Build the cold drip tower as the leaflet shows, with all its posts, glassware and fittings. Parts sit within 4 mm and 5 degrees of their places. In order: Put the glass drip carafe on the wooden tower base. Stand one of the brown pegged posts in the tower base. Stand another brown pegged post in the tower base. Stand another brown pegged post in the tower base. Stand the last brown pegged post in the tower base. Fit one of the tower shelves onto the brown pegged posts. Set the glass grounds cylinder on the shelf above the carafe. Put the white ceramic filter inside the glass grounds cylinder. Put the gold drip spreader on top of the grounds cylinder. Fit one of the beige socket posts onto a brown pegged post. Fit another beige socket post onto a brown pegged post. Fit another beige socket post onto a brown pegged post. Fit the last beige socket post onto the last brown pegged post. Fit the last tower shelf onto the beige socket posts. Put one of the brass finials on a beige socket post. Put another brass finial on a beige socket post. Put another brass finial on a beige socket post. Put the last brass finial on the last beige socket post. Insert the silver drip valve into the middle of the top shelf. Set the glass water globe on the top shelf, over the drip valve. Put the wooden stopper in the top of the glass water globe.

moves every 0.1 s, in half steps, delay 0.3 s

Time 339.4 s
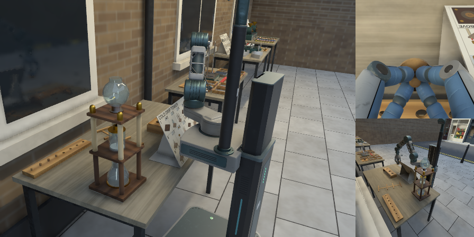C523 R537660703500600500407500463012t500485657i516500657m500516657r485500657e532554644

R481390482
R476392478
R470398469
R463402463e482494450
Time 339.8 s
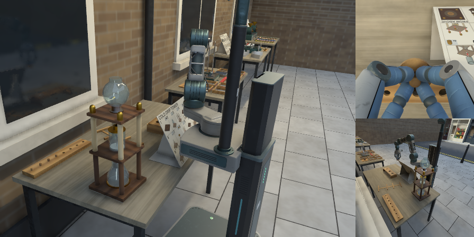C523 R534637700500600500407500463012t500485657i516500657m500516657r485500657e530550631

R454412452
R443426443498502500500
R435442432
R430454426
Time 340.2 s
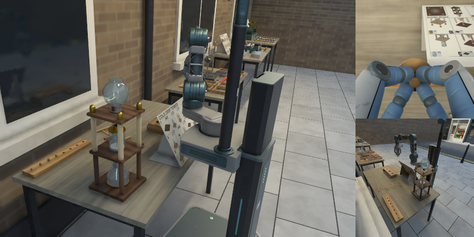C523 R527616692500600500407500464012t500485657i516500657m500516657r485500657e527548620

R430460420
R430460420
R433458418
R435456418500502500500
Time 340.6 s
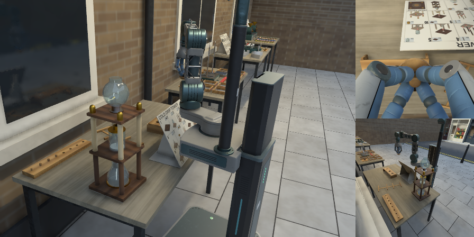C523 R513606677500600500407500465012t500485657i516500657m500516657r485500657e523548606

R437456416
R439456417
R439456417
R439456417e497500466
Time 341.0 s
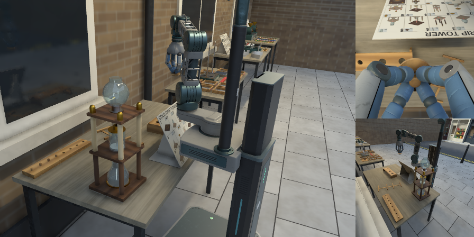C523 R500597660500600501406501465012t500485657i516500657m500516657r485500657e523549593

R439454415e495500469
R439454413e496498474
R441454413498502504500
R443456413498502506500
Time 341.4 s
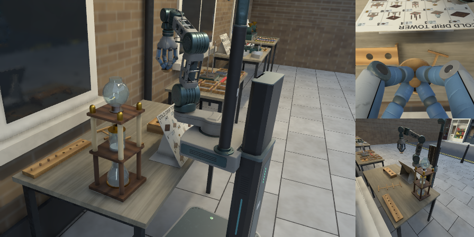C523 R487588643500600501406501465012t500485657i516500657m500516657r485500657e522549585

R445458411499500508500
R445460411499500510500
R445462409497500514500
R448464407497500516500
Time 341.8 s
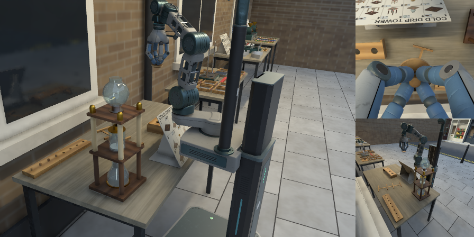C523 R476578624497600501406498466012t500485657i516500657m500516657r485500657e523549580

R450468405495500516500
R452472402493500513500
R452478400493500509500e488498475
R454482398493498507500e484498473
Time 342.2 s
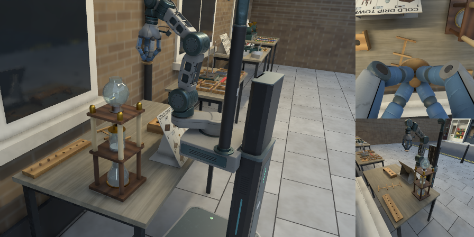C523 R465571605488599500406488467012t500485657i516500657m500516657r485500657e523549576

R459490394492498503500e484498473
R465498395492500501500
R467502393494500499500
R467504391494500498500
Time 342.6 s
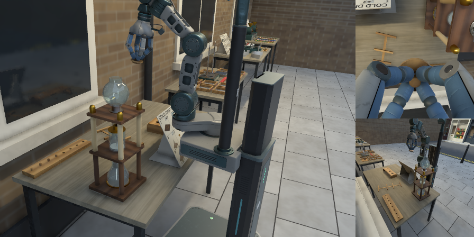C523 R455567584483598496407483467012t500485657i516500657m500516657r485500657e520548570

R465504391
R465506393496500498500
R469504395496498498500
R470504401496498498500
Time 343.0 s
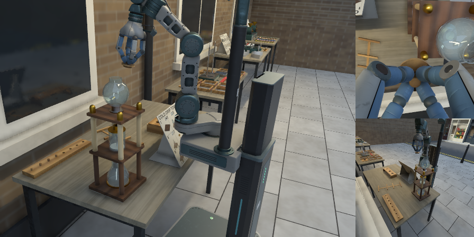C523 R449568561485599493407484468012t500485657i516500657m500516657r485500657e515548564

R476504422496500498500
R482504446
R490500473
hold
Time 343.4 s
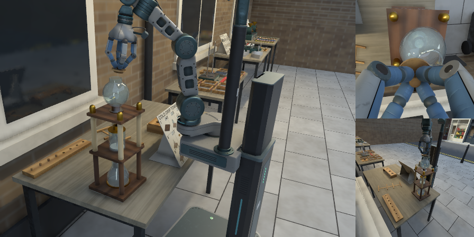C523 R443569542488599492406485468012t500485657i516500657m500516657r485500657e507549557

R500500500t500507497
hold
hold
R500502500
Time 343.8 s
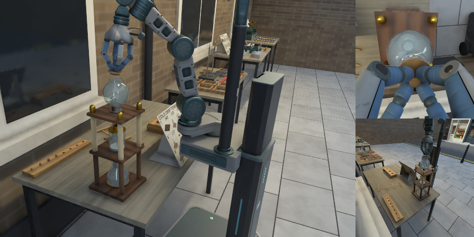C523 R442569538487599491406485468012t500485657i516500657m500516657r485500657e505550556

R500506498502500498500
R500510498502500496500
R498512498502500494500
R498512500502500494500
R500510500502500496500
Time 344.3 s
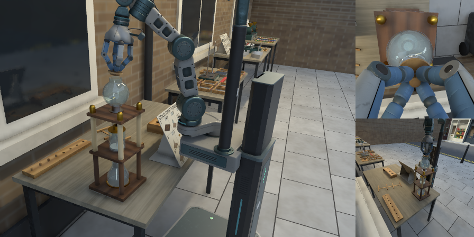C523 R442570538488599491406486468012t500485657i516500657m500516657r485500657e505550555

R500508500502500498500
R500508500504500498500
R498510500504500496500
R498510498502500496500
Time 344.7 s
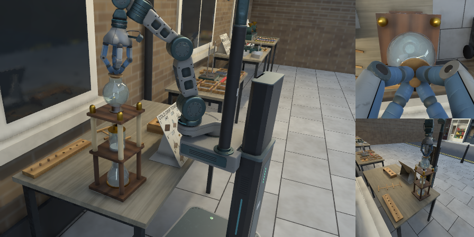C523 R442572538492599493406490468012t500485657i516500657m500516657r485500657e504550555

R498508500502500496500
R500506500
hold
R500500500
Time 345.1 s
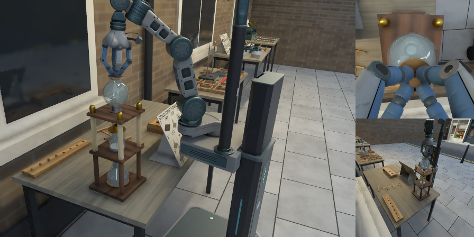C523 R441574538494600495406493467012t500485657i516500657m500516657r485500657e503550554

hold
hold
hold
hold
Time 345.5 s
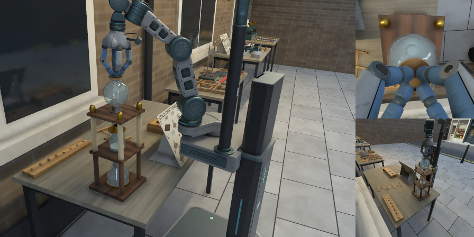C523 R441574538495600496406494467012t500485657i516500657m500516657r485500657e502551554

hold
Rt500505498i492500496m500491496r509500496
Rt500501499i498500499m500497499r503500499
Rt500499500i501500500m500501500r499500500
Rt500497500i503500500m500503500r497500500
Rt500494500i505500500m500505500r495500500
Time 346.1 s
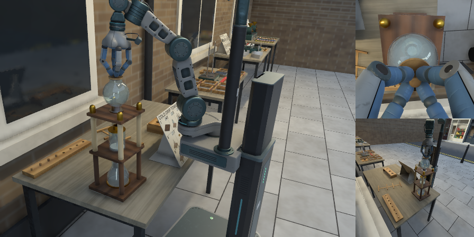C523 R441574538495600496406494467013t500485657i516500657m500517658r484500657e502551554

Rt500488500i511500500m500510499r489500500
Rt500491500i508500500m500507500r492500500
hold
Rt500498500i501500500m500501500
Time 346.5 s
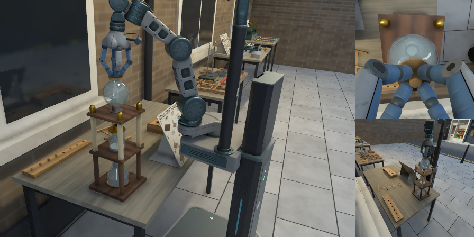C523 R441575538494600496406494467026t500478657i522500657m500522658r478500658e503551554

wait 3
R502488502496500506500t500491500i508500500m500508500r492500500
R502476502491500509500t500490500
R504458504489498515500t500494500
R507446509486498519500t500499500
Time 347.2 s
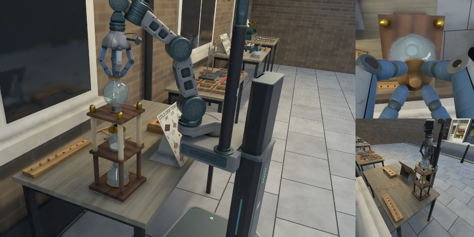C523 R441574538494600496406493467036t500472657i527500657m500527658r473500658e503550555

R520440522486496521500t500501500
R535442537488494521500t500501500
R548452554490494519500
R557466567497494514500
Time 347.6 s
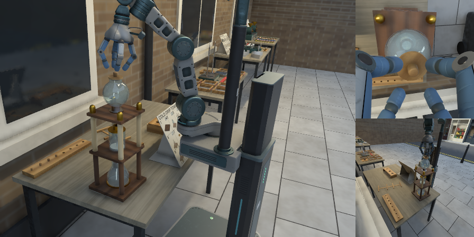C523 R442565539483598487408479468051t500464657i534500657m500534658r466500658e507549558

R562486577503494508500
R560506579508494501500
R554524579513496493500
R548536578515496489500e542508507
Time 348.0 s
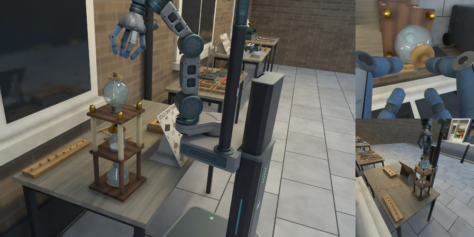C523 R452556551471594481413466465050t500465657i534500657m500534658r466500658e520548566

R540542574515496485500
R533542567515498483500
R522534554511500485500
R513524537509500489500
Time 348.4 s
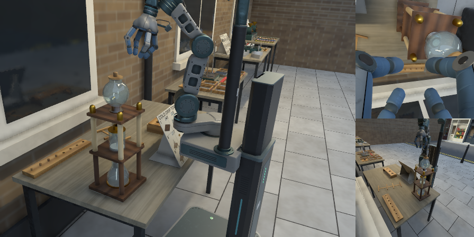C523 R463561567475596487413472459050t500465657i534500657m500534658r466500658e530550569

R507514517
hold
R500500500
hold
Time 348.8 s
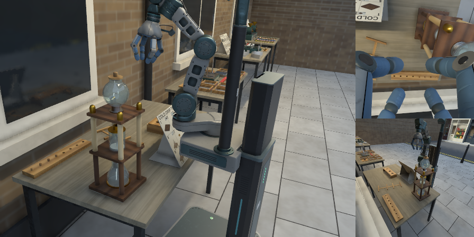C523 R468568577483598494412482457050t500465657i534500657m500534658r466500658e532550570

hold
hold
hold
hold
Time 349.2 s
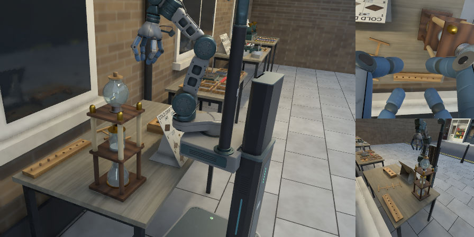C523 R468568577484599494411483457050t500465657i534500657m500534658r466500658e532550570

hold
hold
hold
hold
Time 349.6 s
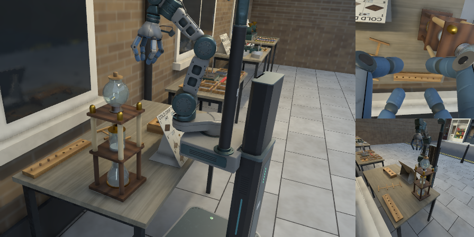C523 R468568577484599494411483457050t500465657i534500657m500534658r466500658e532550570

hold
hold
hold
hold
